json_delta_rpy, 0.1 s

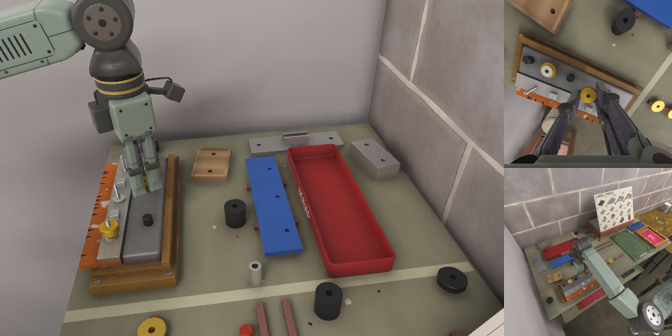R 755 -44 105, 0 0 -100, -51 -86 0, 26. Base. Camera 391 -442 484, 71 39 -59, 47 -88 -3

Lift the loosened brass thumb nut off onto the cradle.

{"arm": {"position": {"x": 0.7, "y": -0.1, "z": -8.2}, "rotation": {"roll": -0.5, "pitch": 0.0, "yaw": -5.5}, "grip": 0.13}}
